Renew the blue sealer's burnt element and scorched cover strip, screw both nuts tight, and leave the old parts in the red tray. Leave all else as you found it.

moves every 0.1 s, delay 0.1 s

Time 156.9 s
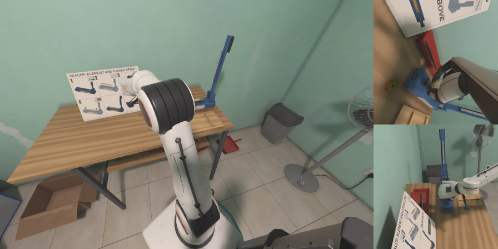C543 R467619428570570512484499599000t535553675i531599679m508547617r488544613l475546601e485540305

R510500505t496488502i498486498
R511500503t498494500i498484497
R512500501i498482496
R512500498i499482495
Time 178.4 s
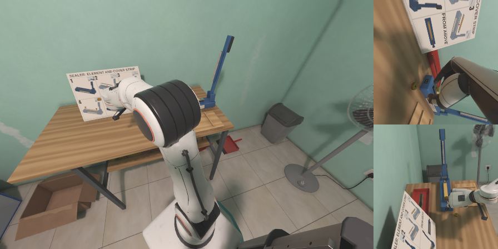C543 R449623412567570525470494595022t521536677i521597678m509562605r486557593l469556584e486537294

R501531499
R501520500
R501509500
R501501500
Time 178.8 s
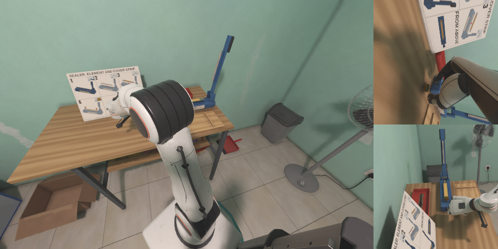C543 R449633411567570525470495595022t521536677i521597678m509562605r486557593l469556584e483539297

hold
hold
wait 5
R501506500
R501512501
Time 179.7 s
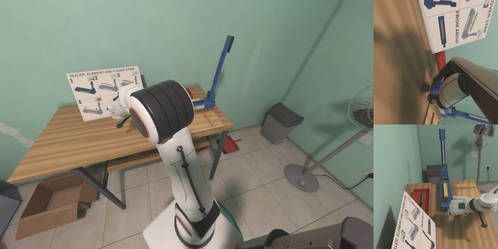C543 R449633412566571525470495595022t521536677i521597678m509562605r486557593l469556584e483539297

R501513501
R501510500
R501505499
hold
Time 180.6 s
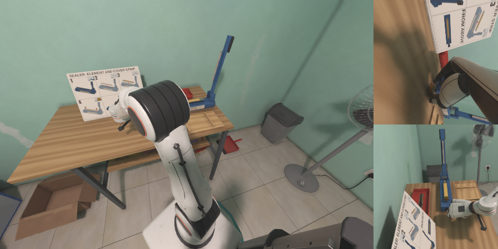C543 R449638412567571524470495595017t520539677i522593678m509562605r486557593l469556584e481540299

Rt501505500i500495500
Rt501506500i500494500
R501500500t502506500i501494500
Rt502504499i501497499
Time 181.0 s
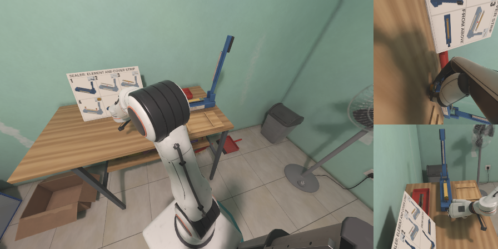C543 R449638412566571524470495595010t519543677i522588679m509562605r486557593l469556584e481540299

Rt502508497i501493497m500500497r500500498l501500498
Rt503513496i502488496m500499495r500500496l501501496
Rt503514496m500500495r500500496
Rt502512497i501489497m500500495r500500496l501501496
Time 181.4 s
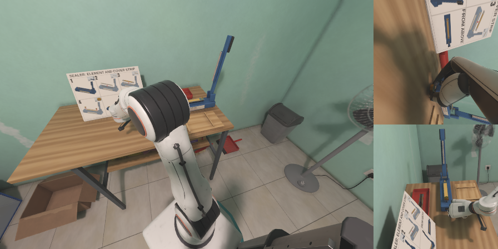C543 R449638412567571524470495595008t520544676i523587678m509562601r486557590l470556581e481540299

Rt502513497i501488497m500500496r500501496l501501497
Rm500500496r500501496l501501497
Rt502509498i501492497m500500496r500501496l500501497
R501493500t502505499i501495498m500500496r500501496l500501497
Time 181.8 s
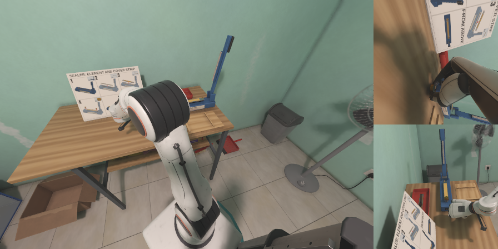C543 R449638412566571524470495595009t520545676i522587678m509562596r486558585l470558577e481540299

R501482500m500501496l500501497
R501468500t501506499i501494499r499502498
R501459499
R506455502
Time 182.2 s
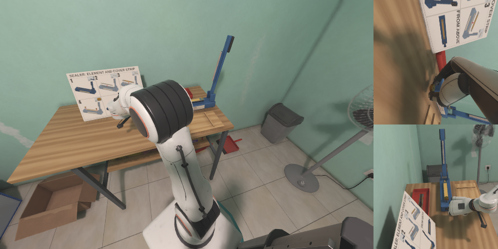C543 R449629412566571525470495595010t521544677i522587678m509563592r486560582l469559574e485538295

R515457507500501500500m500500501l500499501
R527466515500503500500
R539482522500504500500t500507498i501493498l501500500
R547494526500504499500t500508498i501491498m500500499r500501499l501501499
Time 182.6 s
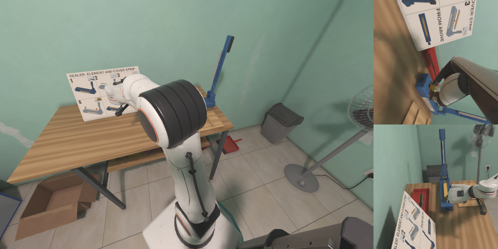C543 R458613416567571523473495596010t521544677i522587678m510563592r485560582l469558574e490536293

R549498527500504499500t500509497i501490497m500501498r500501498
R548499526501504500500t500510497i501489496m500501498l500501499
R549499526501504500500t501512497i502488496m500501498
R549499526501503500500t501513497l500500499
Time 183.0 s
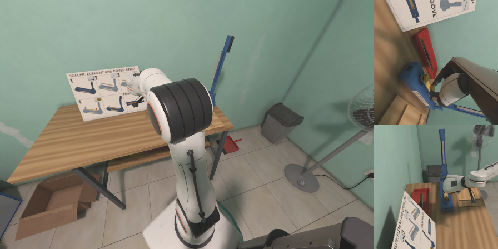C543 R479613428568571518479496598010t520544676i522586678m510564590r485561580l469559573e493537297

R549499527501503500500
R549500526501504499500
R548500526501504499500r500501499
R548501525501503499500
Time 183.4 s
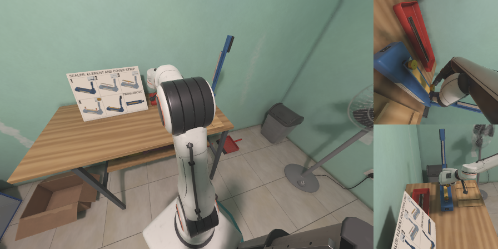C544 R500613439569571513485496599010t520544677i523586678m510564589r485561580l468559572e495538303

R546503522502502500500
R542505517
R535505512
R523505507
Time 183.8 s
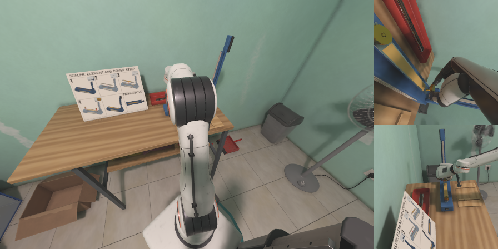C544 R520614448569571511488496599010t520544677i523586678m510564589r486561579l468559572e498540309

R510502502
hold
Rt501511497i501490497
Rt501507498i501494498
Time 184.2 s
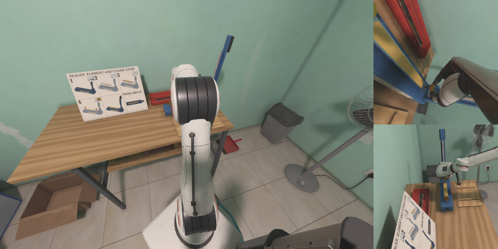C544 R524616449569571512488495599010t520544677i523586678m510564589r486561579l468559572e499540309

Rt500505499i500495499m500499501r500499501l501500501
Rm499499502l501499502
Rr500499502
Rm500500502
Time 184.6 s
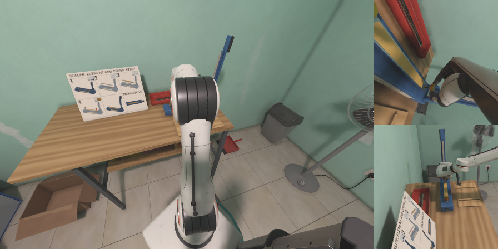C544 R524616449570571513488495599010t520544677i522587678m509563591r486560581l469558574e499540309

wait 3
R499500499
R499502499
R499503499
R499503499
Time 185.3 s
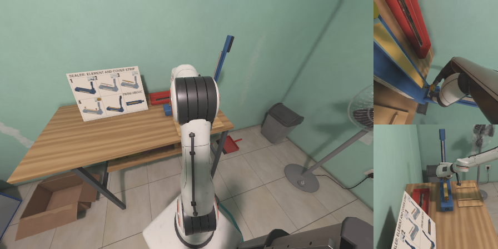C544 R523616449570571512488495599010t520544677i522587678m510563592r486560582l469558574e499540309

R499502498
R500502498
R500501499
R500501499
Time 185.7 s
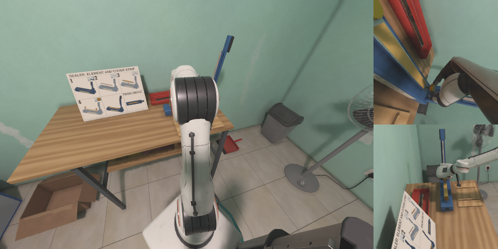C544 R523618449570571513488495599010t520544677i522587678m510563592r486560582l469558574e499540309

R500501499
R500502499
R500503499
R500504499
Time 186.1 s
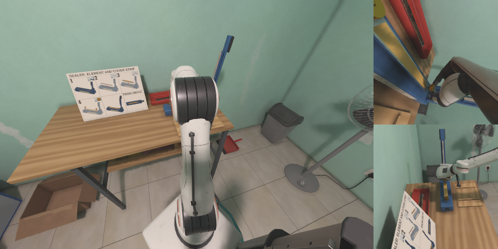C544 R523619449570571512488495599010t520544677i522587678m510563592r486560582l469558574e499541310

R500504499
R500503499
R500501499t500506498i501493498l501500501
R500501499
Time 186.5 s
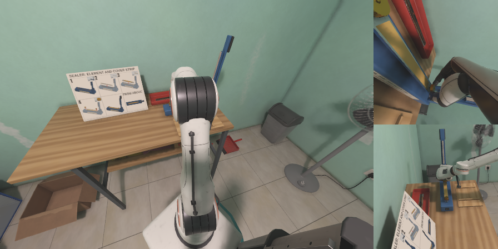C544 R523621449570571513488494599010t519544676i522587678m510563592r486560582l469558574e499541310

Rt501507499i501492498l501500500
R500499499t502508498i502491497m500500499r500500499l500501499
Rt502509498m500500498r500501498
Rm500501498l500501499
hold
Ri501491498r499500499l501500499
hold
Rt505493500i499503500m499500503r499499503l501500502
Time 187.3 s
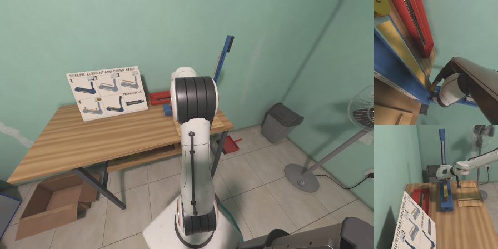C544 R523620449570571513488494599010t519545676i522587678m510564590r485561580l469559573e499541310

Rr500499503
Rt505493500m499500503
Rt504496500i500503500m499499502r500500503l501500502
Rt504500501i501503500
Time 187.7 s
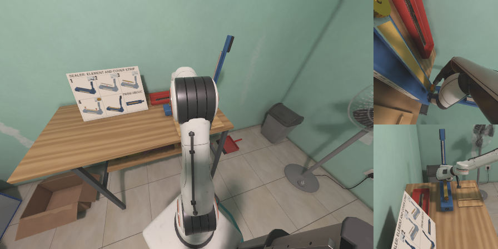C544 R523621449570571512488495599019t526537676i522591678m508564593r485560584l469559575e499541310

Rt504501501i501503500r500500503l501500502
Rt503502501i501501500m500499501r500499502l501500502
Rt502501500i501501500r500499502l501500502
Ri501500500m500499501l501500502
Ri502500500m500499501r500499501l501500502
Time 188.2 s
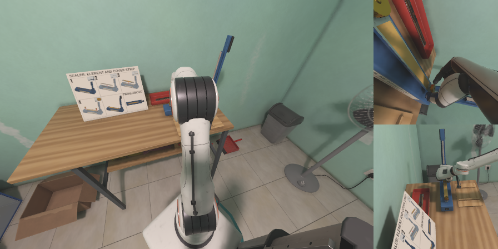C544 R523621449570571513488495599018t530538677i525593678m508562595r486559588l470559579e499541310

Rm500499501r500499501
Ri502500500m500499501r500499501l502500502
Rm500499501r500499501l502499501
R503498503499500500500i504500500m500496504r500496504l502497503
R514495512496500499500m500496504l502497503
R520494517495500499500m500496504r500496504l502497504
